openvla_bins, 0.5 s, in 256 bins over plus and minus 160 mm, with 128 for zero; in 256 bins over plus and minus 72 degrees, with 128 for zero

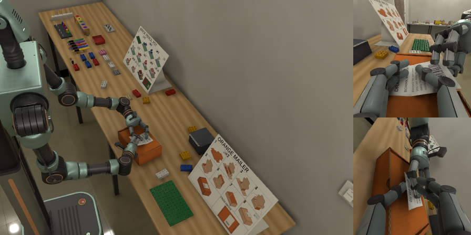R -230 119 1723, 7 -46 88, 56 -72 -42, 19, tips 0 -19 146, 12 18 147, -12 18 147. L -181 106 1761, 55 76 -35, -81 37 -45, 13, tips 0 15 146, 12 -14 146, -12 -14 147. Base. Camera 2158, 6 -72 -69

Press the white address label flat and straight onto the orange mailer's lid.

115 132 119 128 128 128 40 128 129 127 128 128 128 128 128 128 128 128 128 128 128 128 41 128 128 128 128 128 128 128 128 128 128 128 128
